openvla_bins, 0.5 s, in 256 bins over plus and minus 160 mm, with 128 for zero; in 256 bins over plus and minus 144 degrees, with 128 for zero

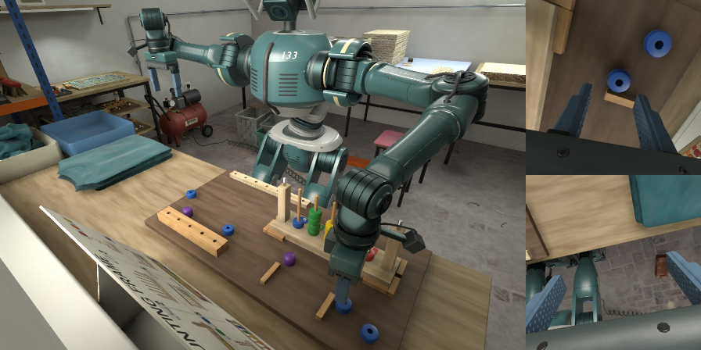R -323 -288 959, 3 85 52, -79 -30 53, 110. L 153 203 524, 3 85 53, -51 47 -72, 46. Base. Camera 530, -3 -85 -52

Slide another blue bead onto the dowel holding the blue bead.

128 128 128 128 128 128 255 130 140 130 128 128 128 107 128 128 128
